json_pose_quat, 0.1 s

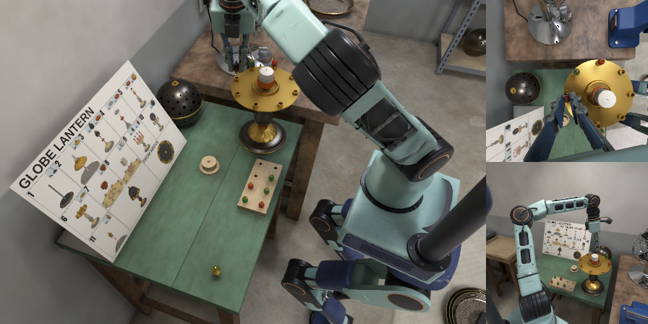R 506 -68 263, 7 -15 -99, -92 -40 0, 15. Camera 136 575 799, 29 -54 -79, -88 -48 0
{"arm": {"position": [0.506, -0.068, 0.263], "rotation": [0.045, 0.832, -0.548, 0.071], "gripper": 0.015}}

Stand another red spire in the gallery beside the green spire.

{"arm": {"position": [0.508, -0.069, 0.259], "rotation": [0.045, 0.832, -0.548, 0.075], "gripper": 0.010}}
